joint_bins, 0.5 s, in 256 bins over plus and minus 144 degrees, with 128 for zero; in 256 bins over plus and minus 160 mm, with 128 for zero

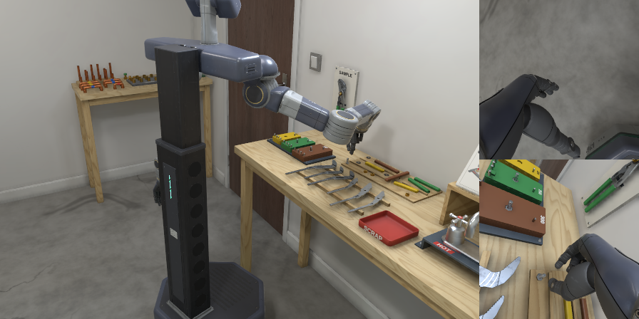R joints 70 74 -92 78 103 -58 -50, 519 -325 922, 0 0 -100, 65 76 0, 9, tips 15 29 124, 15 64 125, 7 43 74, -10 40 66, -21 39 59. L joints 90 11 -5 32 2 -35 -7, 107 468 496, -9 -47 -88, -15 -87 48, 96, tips 15 12 123, 21 -106 124, 4 -106 125, -13 -107 122, -28 -104 102. Torso joints 615. Base. Camera -947 -1185 1612, 63 66 -41, 72 -69 0

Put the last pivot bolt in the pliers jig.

128 125 126 127 126 130 127 24 128 128 128 128 128 128 128 128 128 128 128 128 128 128 128 128 128 128 128 128 128 128 255 128 128 128 128 128 128 128 128 128 128 128 128 128 128 128 128 128 128 128
